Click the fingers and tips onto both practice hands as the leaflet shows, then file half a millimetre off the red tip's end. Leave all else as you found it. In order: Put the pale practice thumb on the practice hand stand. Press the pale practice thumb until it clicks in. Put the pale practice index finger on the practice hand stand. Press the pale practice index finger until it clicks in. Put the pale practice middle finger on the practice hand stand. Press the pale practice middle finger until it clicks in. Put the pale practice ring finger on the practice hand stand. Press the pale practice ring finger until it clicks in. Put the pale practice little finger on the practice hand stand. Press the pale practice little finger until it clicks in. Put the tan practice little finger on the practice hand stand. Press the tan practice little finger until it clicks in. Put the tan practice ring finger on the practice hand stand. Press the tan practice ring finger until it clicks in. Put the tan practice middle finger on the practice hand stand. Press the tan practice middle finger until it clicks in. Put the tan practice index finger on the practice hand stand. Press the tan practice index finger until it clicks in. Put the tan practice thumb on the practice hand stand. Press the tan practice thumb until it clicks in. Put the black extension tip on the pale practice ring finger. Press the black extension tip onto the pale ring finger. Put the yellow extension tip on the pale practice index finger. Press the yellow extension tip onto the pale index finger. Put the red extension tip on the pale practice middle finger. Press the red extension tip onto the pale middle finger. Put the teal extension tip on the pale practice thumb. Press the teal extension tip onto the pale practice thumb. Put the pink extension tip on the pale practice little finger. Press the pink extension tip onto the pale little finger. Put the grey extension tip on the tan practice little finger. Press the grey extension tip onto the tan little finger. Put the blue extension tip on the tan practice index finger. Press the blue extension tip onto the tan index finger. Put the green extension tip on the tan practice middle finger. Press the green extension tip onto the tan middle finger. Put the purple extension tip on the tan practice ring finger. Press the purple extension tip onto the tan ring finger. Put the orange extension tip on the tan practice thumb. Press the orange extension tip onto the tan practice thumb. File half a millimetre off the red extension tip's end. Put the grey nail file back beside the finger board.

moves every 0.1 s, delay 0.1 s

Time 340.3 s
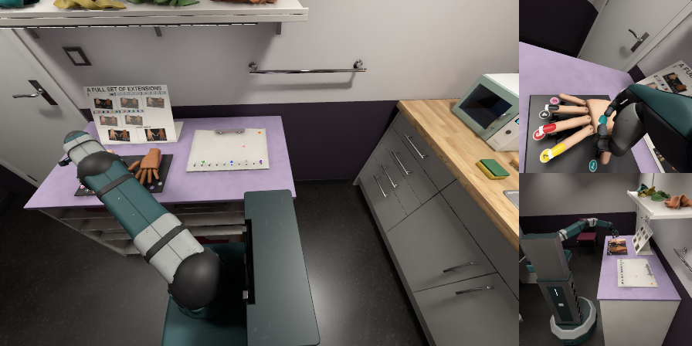C552 R311676400495600496429499571009t517529606i518562608m506544569e401599329 E406552

hold
R500500500500500500500 B499500500
B490500497
B477500494
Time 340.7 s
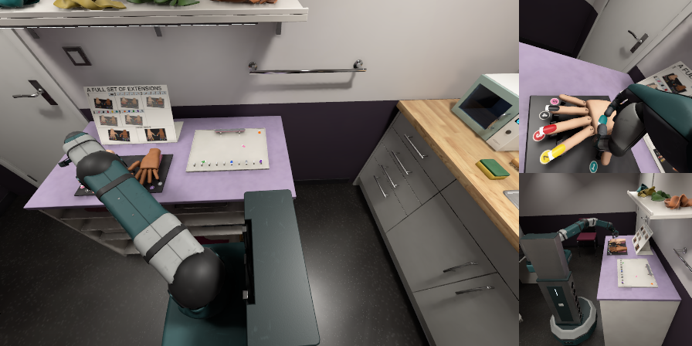C552 R311676400495600497429498571009t517529606i518562608m506544569e403598329 E406552

B468500491
B470500491
B483500494
hold
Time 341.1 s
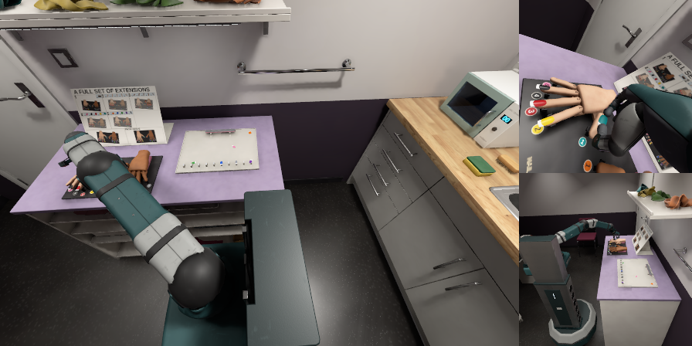C552 R310675400494600497429498571009t517529606i518562608m506544569e400598328 E406552

hold
hold
R502499501
hold
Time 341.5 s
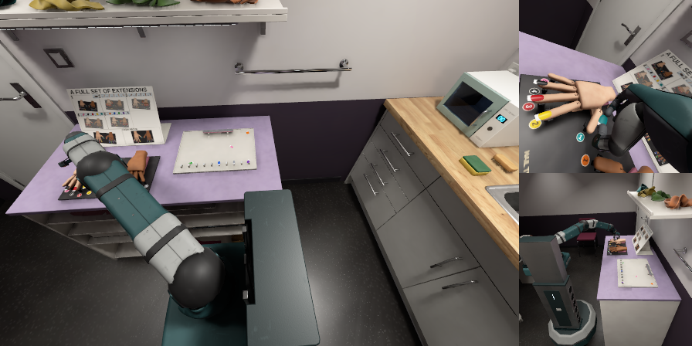C552 R311676400494600497429498571009t517529606i518562608m506544569e401598329 E406552

hold
hold
hold
R500505499
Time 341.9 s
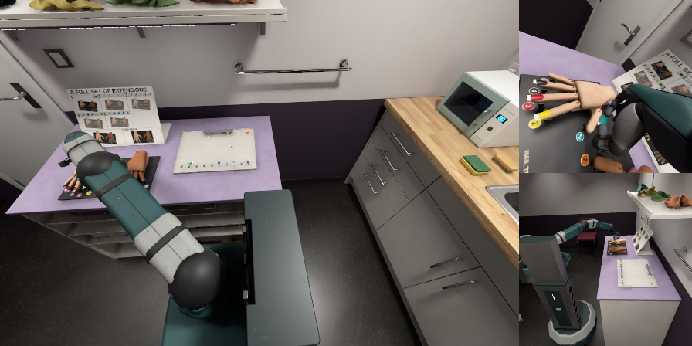C552 R311676400494600497429498571009t517529606i518562608m506544569e401598329 E406552

R500511499
R499517499
R499519499
R500516499
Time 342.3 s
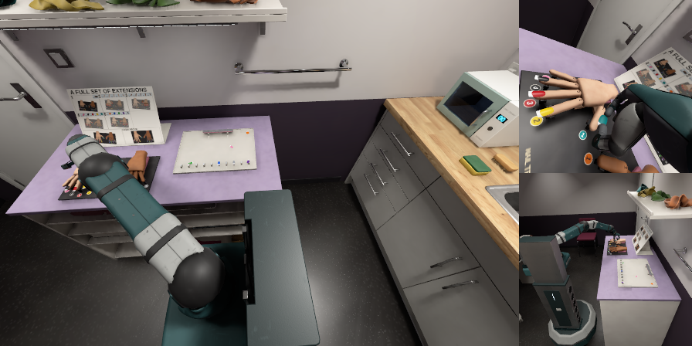C552 R311680399495600497429498571009t517529606i518562608m506544569e401601329 E406552

R500510500
R500504500
hold
hold
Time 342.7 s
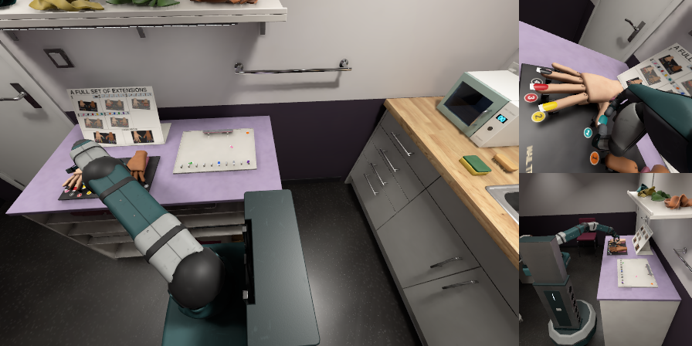C552 R311685399494600497429498571009t517529606i518562608m506544569e400604329 E406552

hold
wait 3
R500501501501499500500
R501502501501498499500
R501503501501498499500
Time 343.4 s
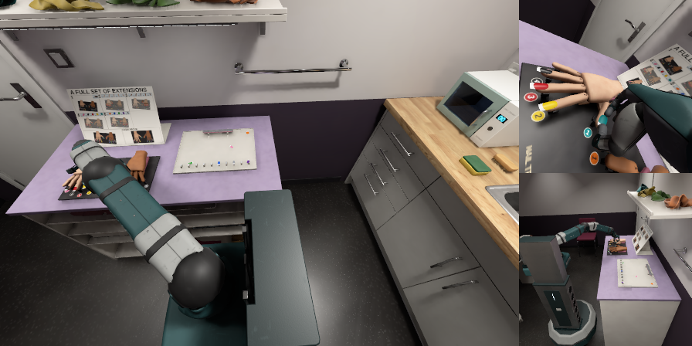C552 R311685399495600498428498570009t517529606i518562608m506544569e400604329 E406552

R501503502m500500501
R500502501501499500500
hold
R500499500
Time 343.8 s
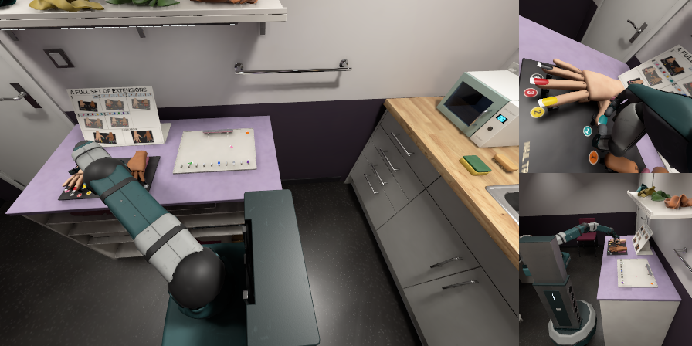C552 R311686400496600499427498569009t517529606i518562608m506544570e400605329 E406552

hold
Rm500500501
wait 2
Ri500499500
Ri500499500
